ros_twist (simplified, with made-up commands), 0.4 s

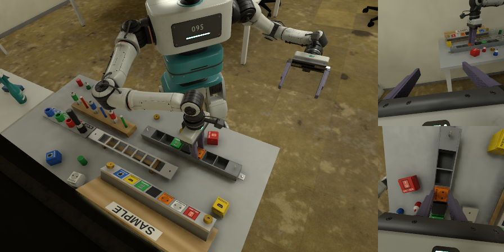R 494 -135 52, 0 0 -100, 67 -74 0, 39. L 423 319 148, 64 -70 -32, -74 -67 -1, 128. Base. Camera 949 -246 771, -63 12 -77, 30 95 -9

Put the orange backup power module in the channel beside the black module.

right_twist: {linear: {x: 0.000, y: 0.000, z: 0.000}, angular: {x: 0.00, y: 0.00, z: 0.00}}
right_gripper: {position: 0.054}
left_twist: {linear: {x: 0.000, y: 0.000, z: 0.000}, angular: {x: 0.00, y: 0.00, z: 0.00}}
left_gripper: {position: 0.128}
cmd_vel: {linear: {x: 0.000, y: 0.000}, angular: {z: 0.000}}
